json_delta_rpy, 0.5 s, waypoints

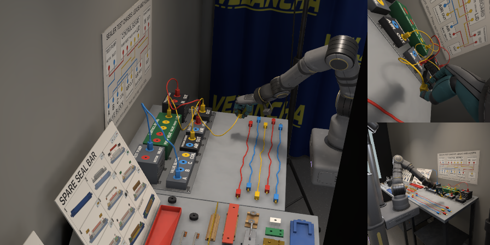R 446 -103 92, 17 -32 -93, 97 -14 22, 3, tips 12 28 104, 13 49 105, 6 38 53. Base. Camera 341 1757 969, 15 -88 -44, -98 -19 3

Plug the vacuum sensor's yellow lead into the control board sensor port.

{"arm": {"position": {"x": 68.6, "y": 56.0, "z": 31.7}, "rotation": {"roll": 21.3, "pitch": -6.2, "yaw": -14.7}, "grip": 0.00, "thumb": {"thumb_x": 3.4, "thumb_y": 20.4, "thumb_z": -8.5}, "index": {"index_x": 3.9, "index_y": -20.4, "index_z": -9.6}, "middle": {"middle_x": 0.0, "middle_y": 0.0, "middle_z": -0.1}}, "base": {"forward": 0.2, "left": -0.2, "turn_left": 0.0}}
